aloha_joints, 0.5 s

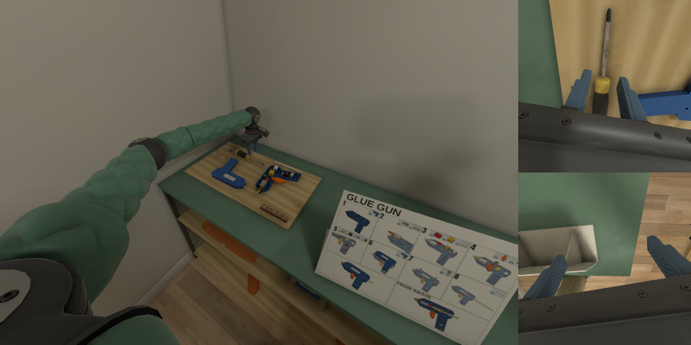R joints 101 81 -89 110 -84 100 -150, 644 -560 1168, 0 0 -100, 0 -100 0, 110. L joints 70 38 -72 66 74 -88 -87, 966 365 876, -1 0 -100, -92 39 0, 36. Torso joints 712. Base. Head 20 40. Camera 143 26 1480, 71 26 -65, 34 -94 0
[1.219, 0.671, -1.261, 1.156, 1.290, -1.532, -1.527, 0.33, 1.771, 1.412, -1.558, 1.925, -1.471, 1.751, -2.619, 1.00, 0.712, 0.000, 0.000, 0.000, 0.347, 0.699]

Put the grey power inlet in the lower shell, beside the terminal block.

[1.253, 0.670, -1.263, 0.913, 1.311, -1.494, -1.894, 0.36, 1.771, 1.412, -1.557, 1.924, -1.471, 1.751, -2.621, 1.00, 0.712, 0.000, 0.000, 0.000, 0.347, 0.699]
